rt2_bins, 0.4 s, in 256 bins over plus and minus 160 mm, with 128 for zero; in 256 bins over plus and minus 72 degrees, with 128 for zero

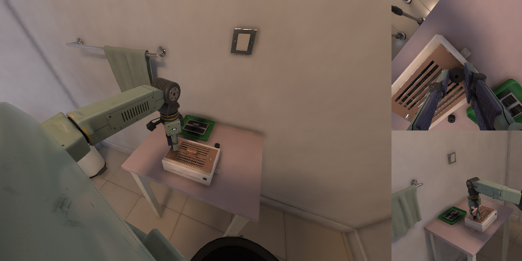R 483 373 102, 0 0 -100, 47 88 0, 26. Base. Camera 221 51 555, 58 45 -68, 62 -79 0

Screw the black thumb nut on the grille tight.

0 128 128 128 128 128 39 209 128 128 128
